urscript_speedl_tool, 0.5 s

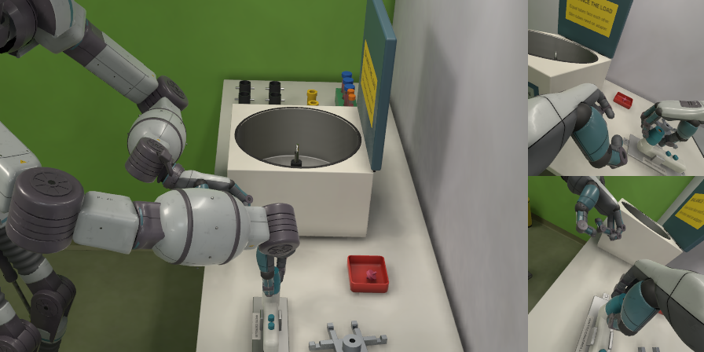R 45 1120 1367, -1 100 -1, 17 1 99, 30, tips 20 30 153, 30 81 154, 6 80 154. L -46 1069 1499, 44 61 -66, -83 0 -56, 24, tips 24 -28 133, 25 -89 135, 9 -54 93. Base. Camera 1215, 1 53 85, 100 -3 0

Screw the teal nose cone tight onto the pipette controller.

speedl(in_tool([-0.003, 0.003, 0.001, 0.01, 0.00, 1.10]), a=5) # right
rq_move(223) # right
set_thumb([0.000, 0.000, 0.000]) # right
set_index([0.000, 0.000, 0.000]) # right
set_middle([0.000, 0.000, 0.000]) # right
speedl(in_tool([0.000, 0.000, 0.000, 0.00, 0.00, 0.00]), a=5) # left
rq_move(204) # left
set_thumb([0.000, 0.000, 0.000]) # left
set_index([0.000, 0.000, 0.000]) # left
set_middle([0.000, 0.000, 0.000]) # left
set_base([0.000, 0.000, 0.000])
